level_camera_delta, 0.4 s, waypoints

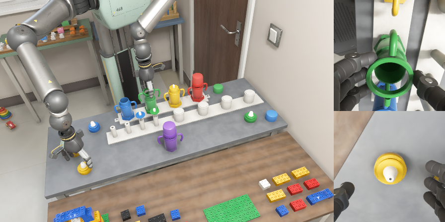R -429 856 652, -1 100 0, -84 0 54, 92, tips 0 -56 145, 23 54 146, 0 53 147, -23 54 146. L -148 794 1011, 0 100 0, 30 0 -95, 53, tips 0 37 144, 23 -24 145, 0 -34 146, -23 -27 145. Base. Camera 933, -5 68 73, 100 7 0

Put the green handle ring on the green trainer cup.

R500541501500500500481t500511500i500488500m500489500r500488500 L501517499499501500486t500453481i500521493m500534488r500528489 B500500500
